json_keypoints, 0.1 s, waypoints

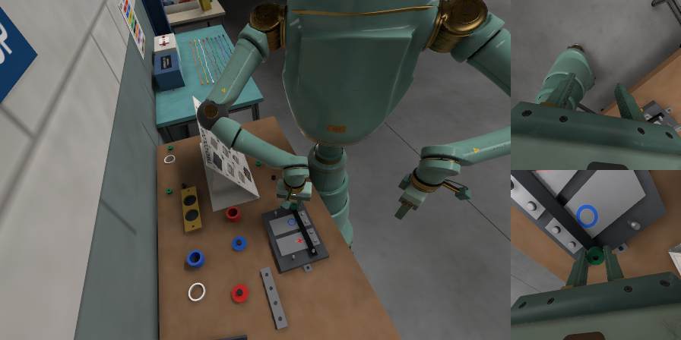R 334 -112 50, 0 0 -100, 5 -100 0, 26. L 337 225 142, -1 0 -100, 84 -54 0, 66. Base. Camera 802 -66 806, -61 -23 -76, -24 97 -10
{"right": {"points": [334.2, -112.2, 169.9, 333.3, -89.6, 49.9, 335.5, -135.2, 49.9]}, "left": {"points": [337.8, 225.0, 262.2, 373.2, 201.8, 142.1, 301.0, 248.0, 142.4]}, "base": [0.0, 0.0, 0.000]}

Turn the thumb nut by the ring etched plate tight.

{"right": {"points": [334.4, -112.2, 170.1, 340.4, -104.5, 50.1, 328.4, -120.5, 50.1]}, "left": {"points": [337.4, 224.7, 262.0, 372.9, 201.5, 141.8, 300.7, 247.6, 142.2]}, "base": [0.2, 0.2, 0.000]}
